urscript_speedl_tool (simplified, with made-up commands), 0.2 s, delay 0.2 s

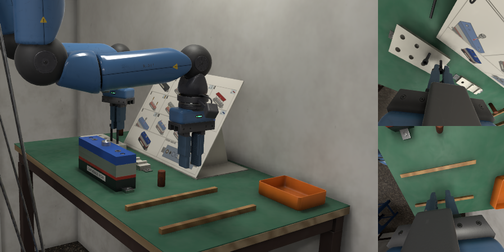R 16 305 1053, 0 100 0, 81 0 59, 23. L -216 331 1525, -1 100 0, 87 0 -50, 12. Base. Camera 415, 1 21 98, 100 -4 0

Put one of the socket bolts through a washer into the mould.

right: speedl(in_tool([0.000, 0.000, 0.000, 0.00, 0.00, 0.00]), a=5)
right: rq_move(193)
left: speedl(in_tool([0.000, 0.000, -0.098, 0.00, 0.00, 0.00]), a=5)
left: rq_move(255)
set_base([0.000, 0.000, 0.00])
